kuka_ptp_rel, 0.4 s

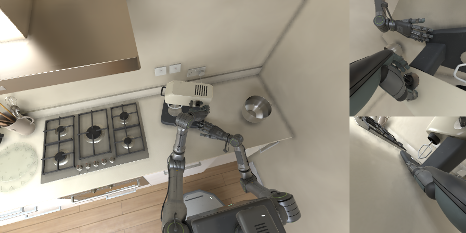R joints 14 9 113 39 -74 -27, 621 -155 -22, 27 24 -93, 70 61 36, 34, tips 66 123 89, 32 167 120, 5 182 121, -21 173 116, -47 145 103. L joints 57 -7 100 32 -100 -121, 743 -62 288, 90 -32 -30, 44 72 54, 73, tips 19 -9 148, 25 -100 149, 5 -99 149, -15 -100 145, -33 -102 130. Torso joints 769. Camera 219 249 1303, 43 -13 -89, -25 -97 2

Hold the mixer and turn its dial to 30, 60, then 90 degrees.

R: GRIP(31.5)
L: PTP_REL {A1 -0.68, A2 -0.06, A3 2.10, A4 0.09, A5 -1.38, A6 0.55}
L: GRIP(73.1)
L: SET_thumb({thumb_x -1.3, thumb_y -4.1, thumb_z 1.2})
